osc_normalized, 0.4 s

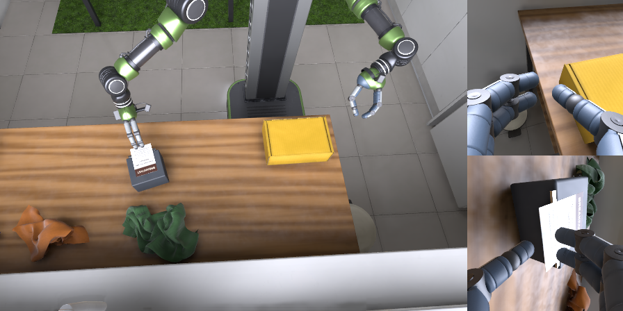R 498 -588 84, 79 22 -58, 55 16 82, 21, tips 0 -20 145, 12 18 147, -12 18 146. L 474 204 177, 80 -28 -53, -33 -94 0, 14, tips 0 16 146, 12 -15 147, -12 -15 147. Base. Camera 987 -281 1040, -40 3 -92, 6 100 1

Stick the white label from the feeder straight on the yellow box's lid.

[0.066, 0.021, -0.004, 0.000, 0.000, 0.000, 0.75, 0.000, 0.008, -0.001, 0.000, -0.014, -0.005, 0.000, -0.008, -0.005, 0.000, 0.000, 0.000, 0.000, 0.000, 0.000, 0.77, 0.000, 0.000, 0.000, 0.000, 0.000, 0.000, 0.000, 0.000, 0.000, 0.000, 0.000, 0.000]
